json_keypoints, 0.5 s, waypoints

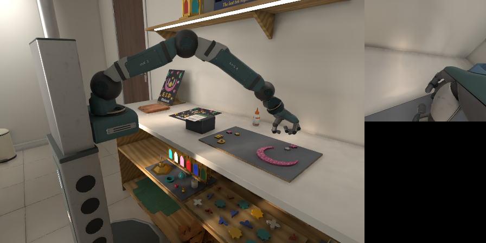R 646 -453 44, 14 12 -98, 60 -80 -1, 17, tips 17 25 106, 17 69 108, 7 44 74. Base. Camera -206 -765 379, 61 72 -32, 76 -65 -2
{"arm": {"points": [628.4, -466.7, 162.0, 634.7, -438.1, 44.1, 656.6, -467.6, 43.9], "thumb": [16.7, 24.6, 106.2], "index": [17.2, 68.9, 107.9], "middle": [6.5, 43.7, 74.4]}, "base": [0.0, 0.0, 0.000]}

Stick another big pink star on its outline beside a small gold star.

{"arm": {"points": [608.1, -514.7, 141.6, 617.9, -486.5, 24.0, 637.5, -517.8, 23.9], "thumb": [16.8, 24.2, 106.1], "index": [16.8, 68.5, 107.9], "middle": [6.6, 43.7, 74.5]}}
